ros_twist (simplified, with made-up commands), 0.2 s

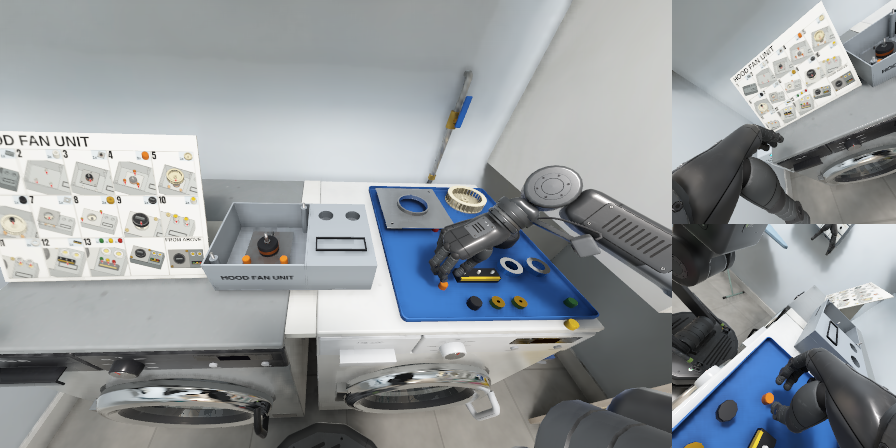R 318 -374 57, 1 0 -100, 18 98 0, 23, tips 15 27 124, 24 66 125, 6 66 125, -10 40 66, -21 39 60. L 330 421 205, 0 0 -100, -100 9 0, 96, tips 15 12 123, 21 -106 124, 4 -106 125, -13 -107 122, -28 -104 102. Base. Head -20 35. Camera 141 -30 444, 69 -28 -67, -34 -94 5

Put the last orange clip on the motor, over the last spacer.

right_twist: {linear: {x: -0.003, y: 0.000, z: -0.057}, angular: {x: 0.00, y: 0.00, z: 0.00}}
right_gripper: {position: 0.023}
right_thumb: {thumb_x: 0.000, thumb_y: 0.000, thumb_z: 0.000}
right_index: {index_x: 0.000, index_y: 0.000, index_z: 0.000}
right_middle: {middle_x: 0.000, middle_y: 0.000, middle_z: 0.000}
right_ring: {ring_x: 0.000, ring_y: 0.000, ring_z: 0.000}
right_little: {little_x: 0.000, little_y: 0.000, little_z: 0.000}
left_twist: {linear: {x: 0.000, y: 0.000, z: 0.000}, angular: {x: 0.00, y: 0.00, z: 0.00}}
left_gripper: {position: 0.096}
left_thumb: {thumb_x: 0.000, thumb_y: 0.000, thumb_z: 0.000}
left_index: {index_x: 0.000, index_y: 0.000, index_z: 0.000}
left_middle: {middle_x: 0.000, middle_y: 0.000, middle_z: 0.000}
left_ring: {ring_x: 0.000, ring_y: 0.000, ring_z: 0.000}
left_little: {little_x: 0.000, little_y: 0.000, little_z: 0.000}
cmd_vel: {linear: {x: 0.000, y: 0.000}, angular: {z: 0.00}}
head: {pan: 0.00, tilt: 0.00}
